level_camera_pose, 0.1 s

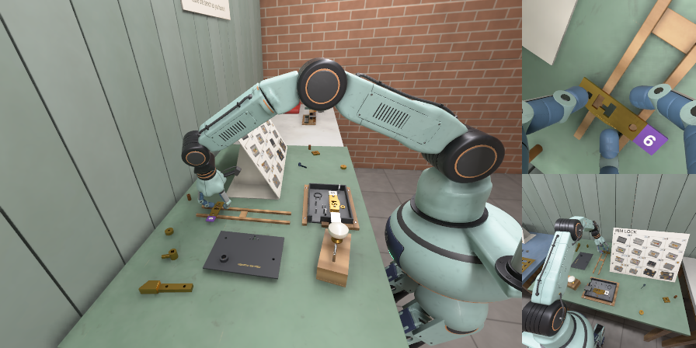R -172 473 663, 6 94 34, -18 35 -92, 41, tips 0 -29 147, 25 14 147, -24 14 147. Base. Camera 524, -3 49 87, 100 6 0
R457618416506594534482535408041t500500500i500500500m500500500 B500500500

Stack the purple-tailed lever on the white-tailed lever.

R454617416506593535481536408041
